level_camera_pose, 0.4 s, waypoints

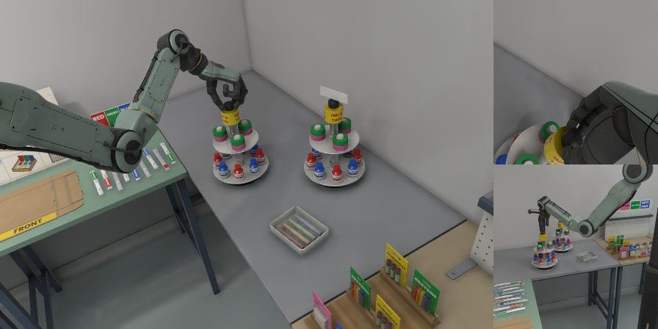R -145 609 1089, -1 100 1, 94 0 33, 24, tips 19 34 148, 31 76 150, 8 77 150, -13 51 67. Base. Camera 893, -9 62 78, 99 14 0
R464652522499600501594500533024t500500500i500500500m500500500r500500500 B500500500

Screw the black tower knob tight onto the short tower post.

R464652522500600500596500473009t502512497i499495499m500495498
